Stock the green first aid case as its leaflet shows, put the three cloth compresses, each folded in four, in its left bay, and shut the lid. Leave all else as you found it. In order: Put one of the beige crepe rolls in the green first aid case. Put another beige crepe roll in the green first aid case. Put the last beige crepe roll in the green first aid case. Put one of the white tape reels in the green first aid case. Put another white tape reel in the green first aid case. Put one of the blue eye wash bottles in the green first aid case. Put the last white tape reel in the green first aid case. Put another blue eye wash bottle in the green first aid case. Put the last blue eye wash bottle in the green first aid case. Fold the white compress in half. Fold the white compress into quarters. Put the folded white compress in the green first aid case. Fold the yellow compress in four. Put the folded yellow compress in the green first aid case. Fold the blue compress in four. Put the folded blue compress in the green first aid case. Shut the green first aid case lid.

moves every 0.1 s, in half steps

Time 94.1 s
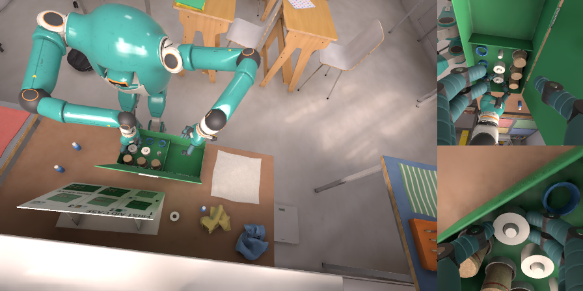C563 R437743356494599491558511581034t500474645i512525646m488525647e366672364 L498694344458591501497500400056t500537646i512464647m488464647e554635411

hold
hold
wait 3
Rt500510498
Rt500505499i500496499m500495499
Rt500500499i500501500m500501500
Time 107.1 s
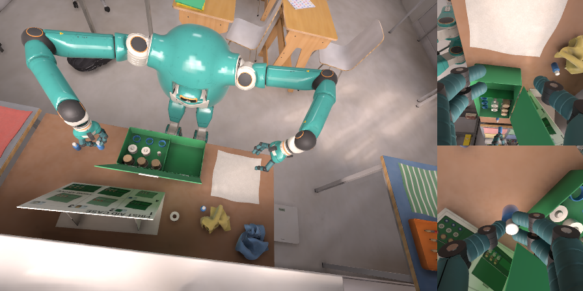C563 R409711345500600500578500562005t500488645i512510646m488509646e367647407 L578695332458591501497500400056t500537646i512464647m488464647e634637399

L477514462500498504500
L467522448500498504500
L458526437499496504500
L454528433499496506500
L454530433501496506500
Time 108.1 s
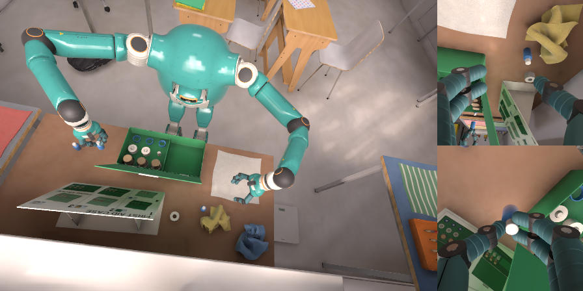C563 R409711345500600500578500562005t500488645i512510646m488509646e367647407 L555709300450587499503501400055t500537646i512465647m488464647e619674365

L442536451
L438536453
L436538453498496500500
L436538453
L436538457
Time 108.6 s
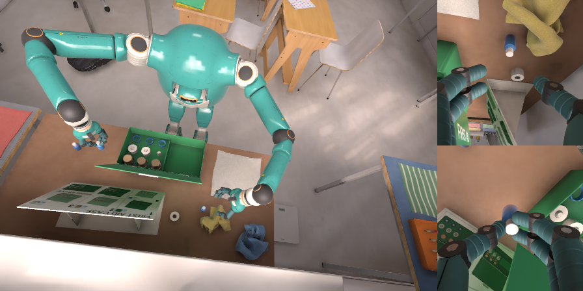C563 R409711345500600500578500562005t500488645i512510646m488509646e367647407 L538719286450586498505500400055t500537646i512465647m488464647e602680353

L435538464500498500500
L432538474
L427538483498498498500
L424540489
L425540495
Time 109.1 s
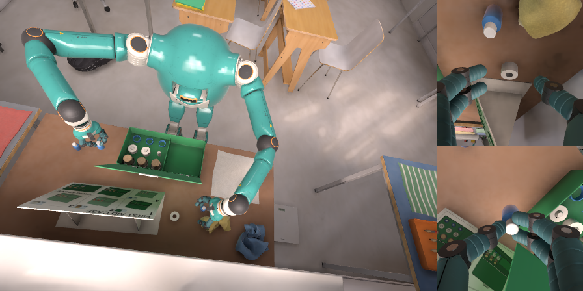C563 R409711345500600500578500562005t500488645i512510646m488509646e367647407 L519729279450587497506500400055t500537646i512465647m488464647e585684346

L429536497
L437534498
L453524498
L472514499
L488506499
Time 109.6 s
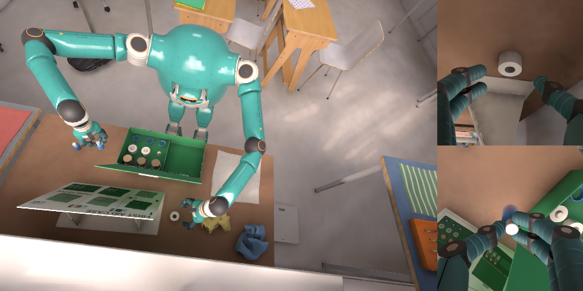C563 R409711345500600500578500562005t500488645i512510646m488509646e367647407 L504737278450587497506500400055t500537646i512465647m488464647e573687344

hold
L500500500
hold
hold
L498504500
L494508499
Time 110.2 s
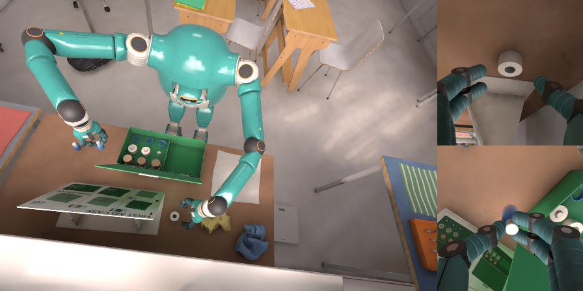C563 R409711345500600500578500562005t500488645i512510646m488509646e367647407 L504738278450587496507500400055t500537646i512465647m488464647e573687344

L488514499
L482518498
L477524497
L477526497500500502500
L480528498
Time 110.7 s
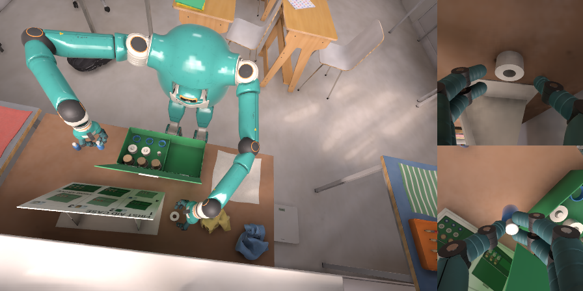C563 R409711345500600500578500562005t500488645i512510646m488509646e367647407 L498744278450586497506500400055t500537646i512465647m488464647e567689344

L482528498
L484528500
L488526499
L492520499
L496512499
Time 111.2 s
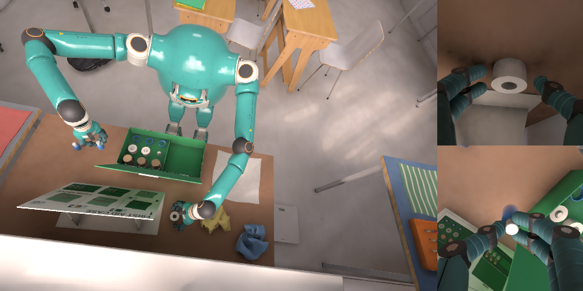C563 R409711345500600500578500562005t500488645i512510646m488509646e367647407 L495750277450586497506500400055t500537646i512465647m488464647e561691344

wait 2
L500500500
hold
Lt500496500i500504500m500504500
Lt500495500i500505500m500505500
Lt500495500i500505500m500505500
Lt500495500i500505500m500505500
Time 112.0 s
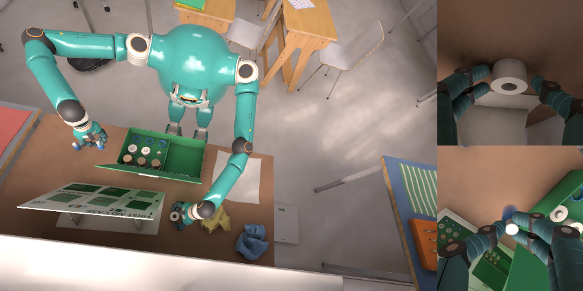C563 R409711345500600500578500562005t500488645i512510646m488509646e367647407 L495751277450586497506500400047t500533646i512469647m488468647e561691344

Lt500495500i500505500m500505500
Ri500496499m500489495 Lt500494500i500505500m500505500
Lt500494500i500505500m500505500
Lt500494500i500505500m500505500
Lt500498500i500501500m500501500
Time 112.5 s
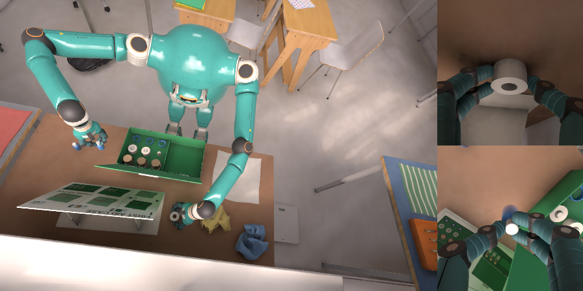C563 R409711345500600500578500562005t500488645i512510646m488509646e367647407 L495751277450586497507500400036t500527646i512474647m488474647e561691344

Lt500495498i500504499m500503499
Lt500490497i500507498m500506498
Lt500488496i500509497m500509498
hold
Lt500488497i500510498m500509498
hold
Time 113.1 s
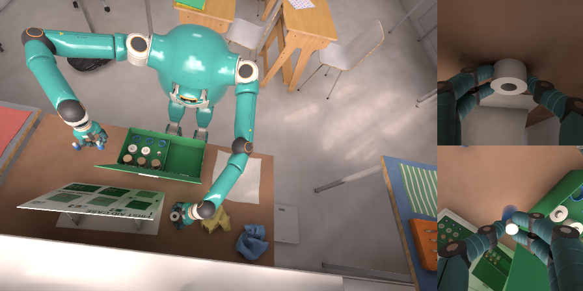C563 R409711345500600500578500562005t500488645i512510646m488509646e367647407 L495751277450586497507500400034t500526646i512474647m488474647e561691344

hold
L502490502
L506476501
L516456502
L527440503
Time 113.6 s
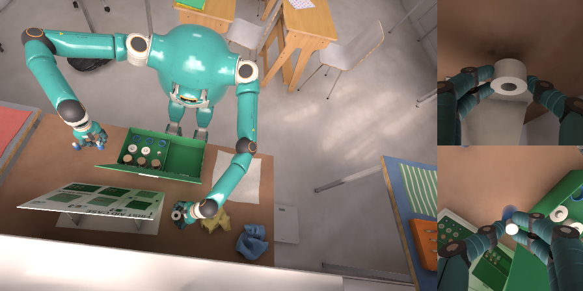C563 R409711345500600500578500562005t500488645i512510646m488509646e367647407 L497744278450586496507500400034t500525646i512474647m488474647e565690344

L547438504
L565444506502500500500
L577452507
L580456508
L582458510
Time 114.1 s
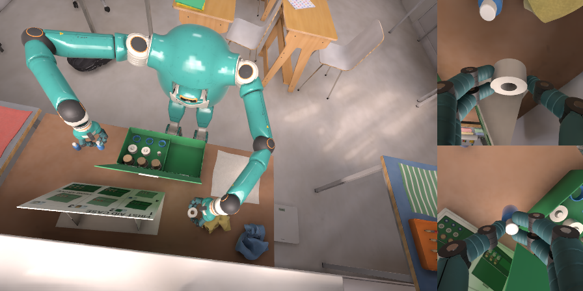C563 R409711345500600500578500562005t500488645i512510646m488509646e367647407 L516730280450586497507500400034t500525646i512474647m488474647e583685345

L580460514
L572466527
L564470545500498500500
L556478562500496500500
L549482573500496500500
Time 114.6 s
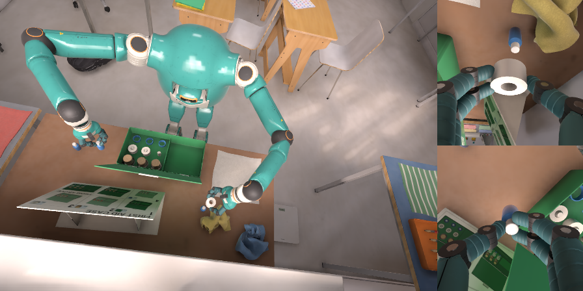C563 R409711345500600500578500562005t500488645i512510646m488509646e367647407 L534722292450587495509499400034t500525646i512474647m488474647e604682354

L546484579502496500500
L540486580502496500500
L520490580500496500500
L498494579500494502500e544492543
L477496579502492502500
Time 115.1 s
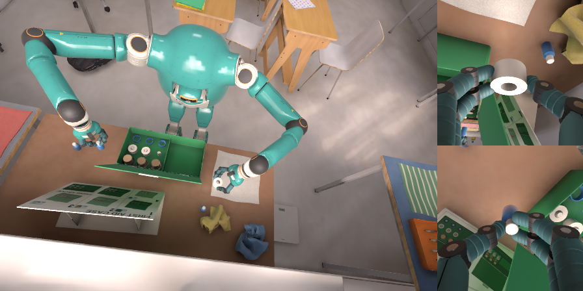C563 R409711345500600500578500562005t500488645i512510646m488509646e367647407 L539719314451587492515499401034t500525646i512474647m488474647e621678369

L462500581502492500500
L454500582500492500500
L451502581500490502500
L447502573502490502500
L439502562502492500500
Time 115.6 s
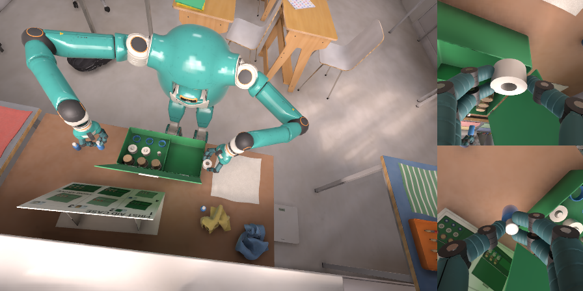C563 R409711345500600500578500562005t500488645i512510646m488509646e367647407 L526720335452587488524500403034t500525646i512474647m488474647e623678371

L427502545500494500500
L418502534500494502500
L411502529502494502500
L409502527502494500500
L411504527500492500500
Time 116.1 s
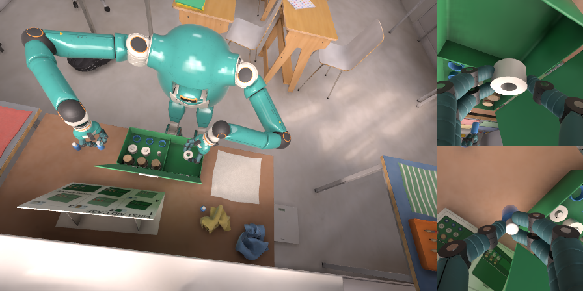C563 R409711345500600500578500562005t500488645i512510646m488509646e367647407 L502720344452587485529500404034t500525646i512474647m488474647e605689357

L411504527500492500500
L411502527500494500500e401520462
L411504527500494500500e402514470
L414514525e405518479
L420526522500496500500e414524490
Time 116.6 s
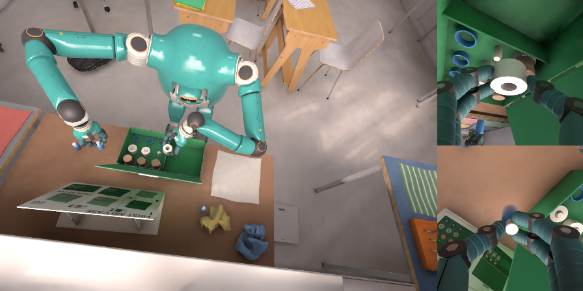C563 R409712345500600500578500562005t500488645i512510646m488509646e367647407 L478723350454587483535500406034t500525646i512474647m488474647e578695348

L435540516e436528502
L451546512e459528509
L473542507e481526510
L488528501e495518507
Ri500495497 L498514500
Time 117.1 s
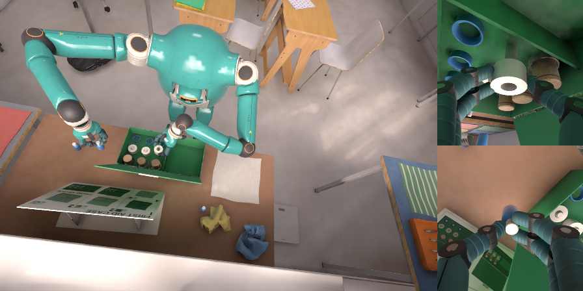C563 R409711345500600500578500562005t500488645i512510646m488509646e367647407 L469733352454587482536500407034t500525646i512474647m488474647e567701349

hold
L500500500
hold
hold
L500502500
L500504500
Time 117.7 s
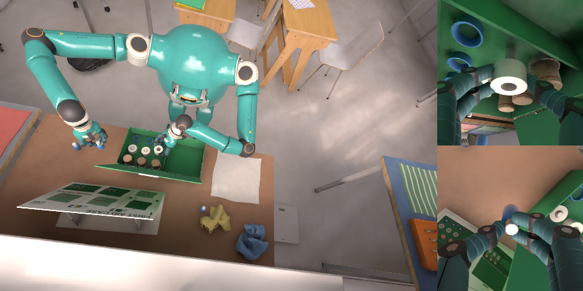C563 R409711345500600500578500562005t500488645i512510645m488509646e367647407 L469733352454587482535500407034t500525646i512474647m488474647e567702349

L500506498
Ri500496499 L500508498
L500510498
L500512500
L500512500
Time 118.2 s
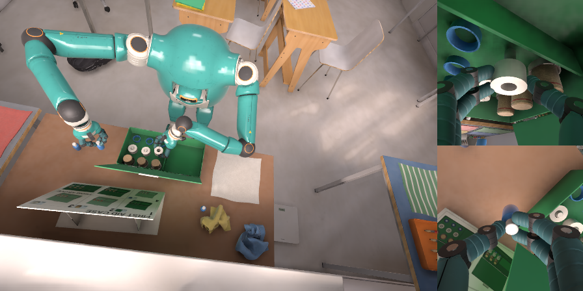C563 R409711345500600500578500562005t500488645i512510646m488509646e367647407 L469736352454587482536500407034t500525646i512474647m488474647e568703350

L500512500
L500512500
L500512500
L500510500
L500510500
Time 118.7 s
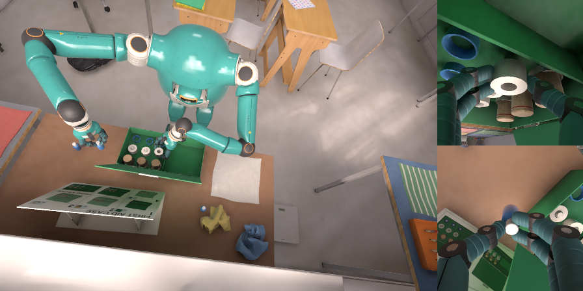C563 R409711345500600500578500562005t500488645i512510646m488509646e367647407 L469739352454587482535500407034t500525646i512474647m488474647e568705351

L500510500
L500512500
L500512500
L500512500
L500512500
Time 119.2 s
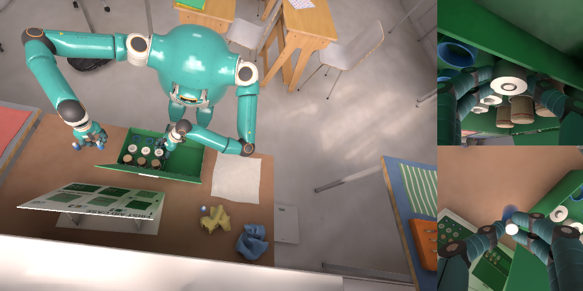C563 R409711345500600500578500562005t500488645i512510646m488509646e367647407 L469743352454587482535500407034t500525646i512474647m488474647e569706352

L500510502
hold
L500502500
hold
hold
